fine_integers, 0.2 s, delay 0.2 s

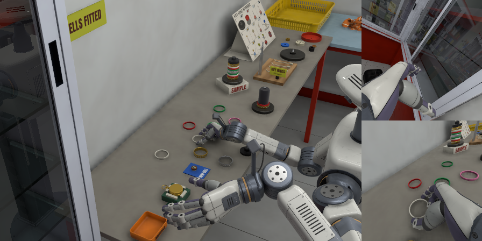R 705 -273 12, 70 26 -67, 36 -93 1, 38, tips 17 10 124, 15 83 126, 6 44 70, -10 40 62, -22 40 56. L 378 484 432, 95 -1 -31, -1 -100 0, 96, tips 15 12 123, 21 -106 124, 4 -106 125, -13 -107 122, -28 -104 102. Base. Camera 7 1139 1127, 41 -73 -54, -87 -49 -1
70524,-27308,1235,-27035,-5049,-12097,3800,1692,1048,12443,1528,8341,12559,602,4356,7021,-994,4022,6223,-2153,3972,5618,37802,48371,43167,25425,-184,18355,9600,1501,1196,12309,2112,-10563,12425,395,-10617,12530,-1257,-10692,12153,-2815,-10438,10222,0,0,0

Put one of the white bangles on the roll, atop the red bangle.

70443,-27580,1741,-27057,-5051,-12071,2151,1485,1499,12442,1527,7950,12559,601,4354,6809,-993,4120,6029,-2136,4013,5544,37856,48353,43173,25428,-186,18354,9600,1501,1195,12310,2112,-10563,12425,395,-10617,12530,-1257,-10692,12153,-2815,-10438,10222,-2,-20,0
